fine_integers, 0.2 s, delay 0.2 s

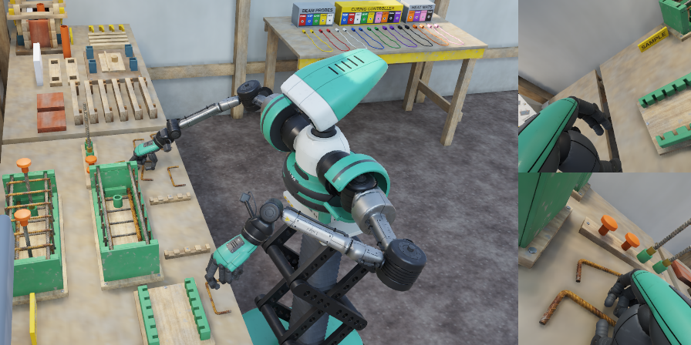R 434 -635 4, 10 -4 -99, 94 -32 11, 9, tips 18 30 106, 18 64 108, 6 43 74, -10 40 66, -21 39 60. L 461 300 274, 0 0 -100, -100 -6 0, 41, tips 15 -19 125, 24 -74 125, 6 -74 126, -9 -40 65, -21 -39 60. Base. Camera 885 1249 1284, -38 -74 -55, -91 41 7
43382,-63486,394,24823,17705,848,932,1758,2950,10629,1767,6438,10767,636,4326,7411,-969,4018,6630,-2113,3933,5983,46148,30047,27410,-22908,21494,71,4063,1522,-1865,12479,2365,-7433,12537,616,-7422,12585,-949,-3990,6542,-2146,-3906,5965,0,0,0

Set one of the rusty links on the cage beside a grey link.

43391,-63521,15,24823,17708,841,914,1761,2972,10614,1776,6437,10718,635,4320,7413,-971,4019,6636,-2089,3942,5982,46168,30051,27404,-22902,21484,76,4036,1531,-1871,12480,2343,-7397,12532,614,-7427,12581,-949,-3992,6555,-2108,-3919,5913,-6,-11,-3
